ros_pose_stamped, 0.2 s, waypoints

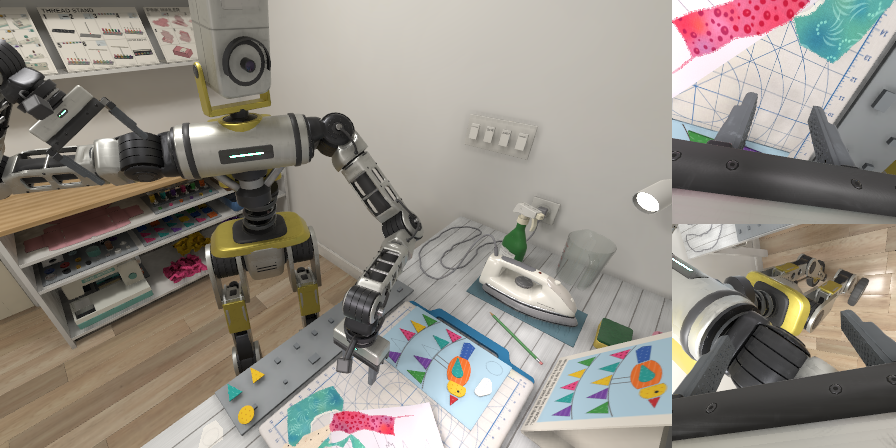R 127 -242 1264, -8 55 -83, 48 -71 -52, 110. L 437 157 823, 0 0 -100, -83 -56 0, 54. Base. Camera 832 -7 1489, -81 24 -54, 29 96 -2
right_pose: {position: {x: 0.1271, y: -0.2416, z: 1.2638}, orientation: {x: -0.924, y: -0.249, z: -0.032, w: 0.287}}
right_gripper: {position: 0.1100}
left_pose: {position: {x: 0.4369, y: 0.1574, z: 0.8227}, orientation: {x: -0.884, y: 0.467, z: 0.001, w: 0.002}}
left_gripper: {position: 0.0535}
base: {forward: 0.0000, left: 0.0000, turn_left: 0.000}

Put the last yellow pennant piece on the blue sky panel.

right_pose: {position: {x: 0.1271, y: -0.2419, z: 1.2639}, orientation: {x: -0.924, y: -0.249, z: -0.032, w: 0.288}}
left_pose: {position: {x: 0.4130, y: 0.1001, z: 0.8227}, orientation: {x: -0.876, y: 0.483, z: 0.001, w: 0.002}}
